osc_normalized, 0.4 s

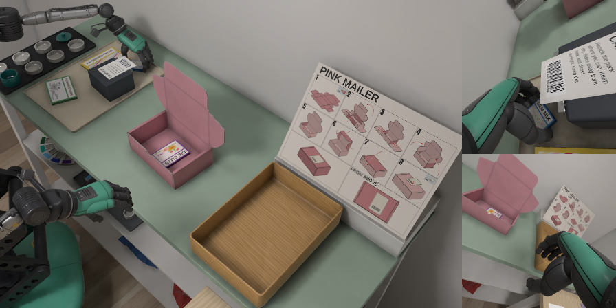R 438 -350 1003, 24 10 -97, 91 32 26, 50, tips 15 14 125, 21 79 125, 4 79 125, -12 80 121, -28 82 109. L 613 409 818, -1 -4 -100, -74 67 -1, 60, tips 15 -7 124, 21 -85 125, 4 -79 125, -12 -75 122, -28 -91 109. Base. Camera 508 -1064 1947, 20 63 -75, 95 -31 0

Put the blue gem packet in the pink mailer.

[0.000, 0.000, 0.000, 0.000, 0.000, 0.000, -0.04, 0.000, 0.000, 0.000, 0.000, 0.000, 0.000, 0.000, 0.000, 0.000, 0.000, 0.000, 0.000, 0.000, 0.000, 0.000, 0.002, 0.001, 0.079, 0.000, 0.000, 0.000, 0.14, 0.006, -0.121, -0.007, 0.000, 0.058, 0.000, 0.000, 0.016, -0.004, -0.001, 0.004, 0.001, -0.001, 0.007, -0.001, 0.000, 0.000, 0.000]
